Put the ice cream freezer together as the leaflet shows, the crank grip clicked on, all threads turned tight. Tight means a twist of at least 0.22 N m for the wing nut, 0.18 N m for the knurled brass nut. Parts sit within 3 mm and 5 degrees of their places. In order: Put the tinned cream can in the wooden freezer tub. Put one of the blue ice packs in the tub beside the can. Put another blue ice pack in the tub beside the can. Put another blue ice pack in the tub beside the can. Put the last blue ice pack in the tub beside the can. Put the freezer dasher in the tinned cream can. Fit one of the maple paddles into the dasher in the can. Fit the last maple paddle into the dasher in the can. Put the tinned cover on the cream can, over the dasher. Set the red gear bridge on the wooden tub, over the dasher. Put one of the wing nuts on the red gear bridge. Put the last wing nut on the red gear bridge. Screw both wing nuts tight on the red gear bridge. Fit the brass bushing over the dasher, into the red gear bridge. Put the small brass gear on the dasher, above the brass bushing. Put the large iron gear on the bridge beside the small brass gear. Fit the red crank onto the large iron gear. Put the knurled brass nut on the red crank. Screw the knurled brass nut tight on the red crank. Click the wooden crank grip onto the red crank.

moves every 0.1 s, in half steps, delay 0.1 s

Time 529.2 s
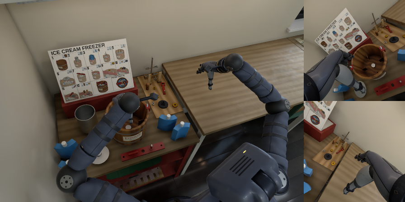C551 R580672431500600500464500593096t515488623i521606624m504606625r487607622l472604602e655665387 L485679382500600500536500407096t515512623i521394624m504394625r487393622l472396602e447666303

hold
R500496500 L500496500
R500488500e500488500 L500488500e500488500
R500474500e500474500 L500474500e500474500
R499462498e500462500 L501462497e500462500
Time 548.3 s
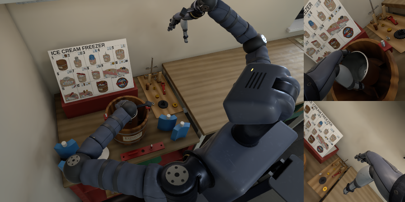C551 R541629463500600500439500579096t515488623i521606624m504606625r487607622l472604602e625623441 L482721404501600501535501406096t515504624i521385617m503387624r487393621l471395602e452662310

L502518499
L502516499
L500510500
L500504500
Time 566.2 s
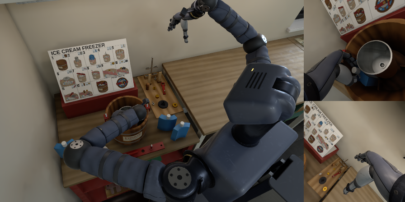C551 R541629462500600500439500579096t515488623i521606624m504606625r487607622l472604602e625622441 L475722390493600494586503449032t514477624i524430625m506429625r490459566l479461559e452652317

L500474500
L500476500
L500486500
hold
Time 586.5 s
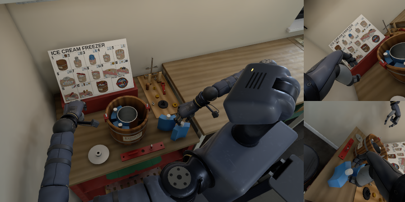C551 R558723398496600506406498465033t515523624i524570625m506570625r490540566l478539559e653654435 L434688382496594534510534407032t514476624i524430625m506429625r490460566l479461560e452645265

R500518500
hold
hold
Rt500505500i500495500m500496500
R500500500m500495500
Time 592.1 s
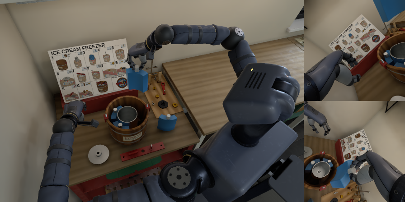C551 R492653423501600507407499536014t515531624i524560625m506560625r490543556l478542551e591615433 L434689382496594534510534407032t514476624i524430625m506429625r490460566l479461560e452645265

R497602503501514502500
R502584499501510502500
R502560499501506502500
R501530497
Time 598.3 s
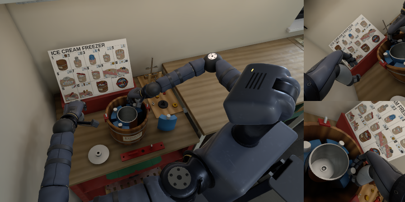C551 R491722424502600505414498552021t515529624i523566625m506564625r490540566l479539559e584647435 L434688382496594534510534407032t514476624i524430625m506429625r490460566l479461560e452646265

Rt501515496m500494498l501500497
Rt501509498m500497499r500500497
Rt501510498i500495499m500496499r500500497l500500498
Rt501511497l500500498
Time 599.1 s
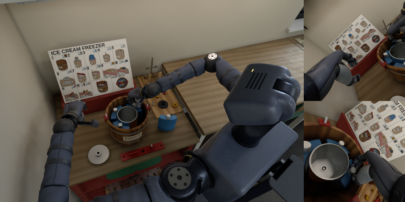C551 R491721424501600505414498552015t515533623i524563625m507562624r491540559l479540553e584647435 L434688382496594534510535407032t514476624i524430625m506429625r490460566l479461560e452646265

Rl500501498
Rr499501499
hold
hold
Rr500501499l500501499
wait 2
R498498501
R498494501
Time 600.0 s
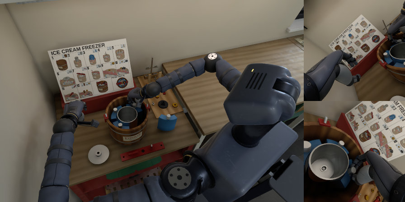C551 R491721424502600505414499552015t515533623i524563625m507562625r490542556l478542550e584647435 L434688382496594534510534407032t514476624i524430625m506429625r490460566l479461560e452646265

R497494499
R494494496t502511497i499495499r500501500
R494494494t502513496i499494498m499494497
R496494493
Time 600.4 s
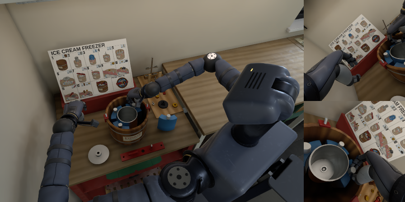C551 R490721423502600505414499552015t516533623i524564625m506562625r490543556l478542550e583647434 L434688382496594534510534407032t514476624i524430625m506429625r490460566l479461560e452646265

Ri499492498
R499494498m500494498
R500496500
hold
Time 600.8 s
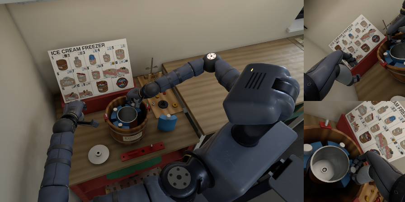C551 R489720423502600505414499552014t516533623i524563625m506561624r490543556l478542550e582646434 L434688382496594534510534407032t514476624i524430625m506429625r490460566l479461560e452646265

R500500500
R500504500
R502506499
R502504499
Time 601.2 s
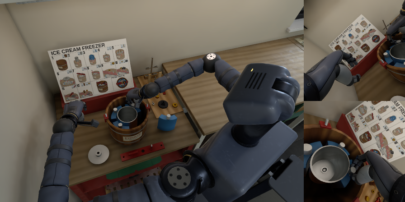C551 R489721423501600505414498552014t516533624i524563625m506561625r490543556l478542550e582647434 L434688382496594534510534407032t514476624i524430625m506429625r490460566l479461560e452646265

R502504499
hold
hold
R499506498t500507498i499496499m500497499
Rt501500500i500501500m500500501
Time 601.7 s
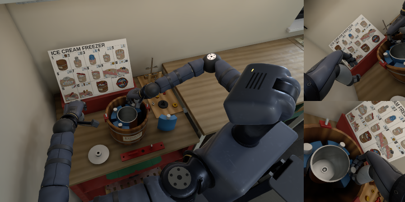C551 R490721423501600506415498552014t516533624i524563625m506561624r490543556l478542550e582647434 L434688382496594534510534407032t514476624i524430625m506429625r490460566l479461560e452646265

R500504500t500499500i500502500m500502500
Rt501498500i500503500m500503500
Rt500497500i500504500m500504500
Rm500503500
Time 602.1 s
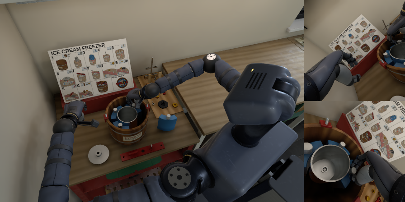C551 R490722423502600505414499552020t516529624i524565625m506564625r490543556l478542550e582647434 L434688382496594534510534407032t514476624i524430625m506429625r490460566l479461560e452646265

hold
hold
R500500500t500499500m500502500r500499502l500498504
Rt500498500r500498506l500499503
Ri500501500r500499504l501498506
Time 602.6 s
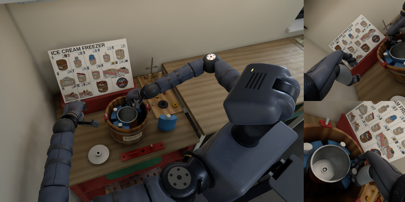C551 R489722423501600505414498552025t516528624i524567625m506567625r490542557l478541552e582647434 L434688382496594534510534407032t514476624i524430625m506429625r490460566l479461560e452646265

Rt499498500r500499503l500499502
R502488499r500500502l501498503
R502464499l501499503
R500444500r500500502
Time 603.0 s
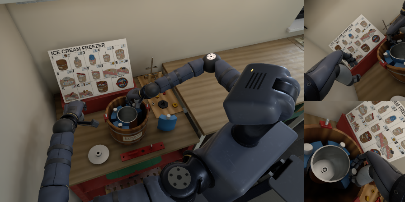C551 R490720423502600505414498552027t515526624i524568625m506568625r490541562l478539556e582647434 L434688382496594534510534407032t514476624i524430625m506429625r490460566l479461560e452646265

R500434500r500500502
R500434500r500500502l500500501
R500442500r500500502
R502460499
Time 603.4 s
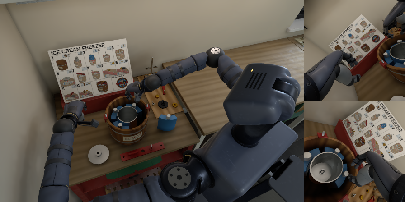C551 R489707423501600506414498552028t515526624i524568625m506568625r490541564l479539559e584639435 L434688382496594534510534407032t514476624i524430625m506429625r490460566l479461560e452646265

R500480500r500499501
R500496500
hold
hold
R500488500
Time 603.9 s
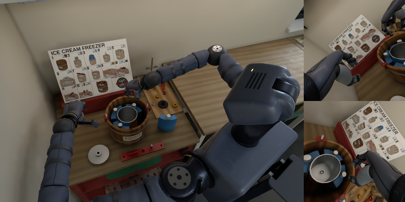C551 R489703423501600505414498552028t515526624i524568625m506568625r490540566l479539559e584636435 L434688382496594534510534407032t514476624i524430625m506429625r490460566l479461560e452646265

R500476500
R500472500
R502476499
hold
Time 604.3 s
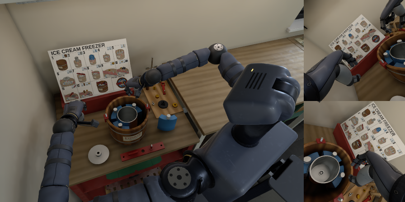C551 R489698423501600505414498552028t515526624i524568625m506568625r490540566l479539559e585634435 L434688382496594534510534407032t514476624i524430625m506429625r490460566l479461560e452646265

R500494500
R500500500
hold
B500500501
B500500511
B500500528
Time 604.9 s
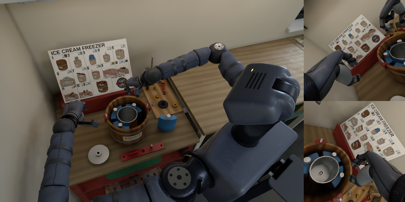C551 R489697423501600505414498552028t515526624i524568625m506568625r490540566l479539559e585633435 L434688382496594534510534407032t514476624i524430625m506429625r490460566l479461560e452646265

L499500496 B500500546
R496498493 L496500493 B500500557
B500500559
B500500552
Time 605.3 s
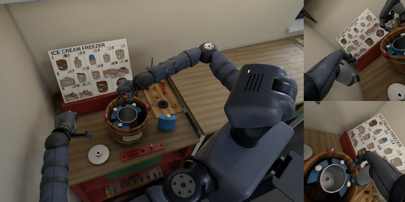C551 R477697410501600505409498541028t515526624i524568625m506568625r490540566l479539559e570633434 L427688363492594533521534408032t514476624i524430625m506429625r490460566l479461560e459646249

B500500537
R504500507 B500500518
hold
L502500506
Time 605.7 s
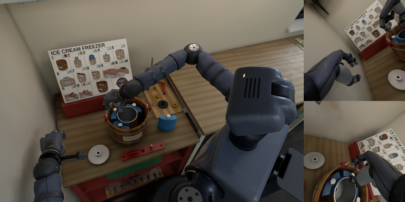C551 R466697396500600506405499530028t515526624i524568625m506568625r490540566l479539559e556633431 L421688344488594533532535412032t514476624i524430625m506429625r490460566l479461560e467646235

R501500502 L501500504
hold
hold
hold
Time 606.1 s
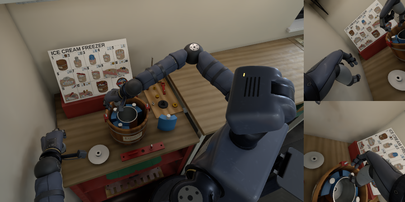C551 R467697398500600506405498531028t515526624i524568625m506568625r490540566l479539559e557633432 L422688345488594532531534411032t514476624i524430625m506429625r490460566l479461560e467646236

hold
R501474502
R500444500
R499422498
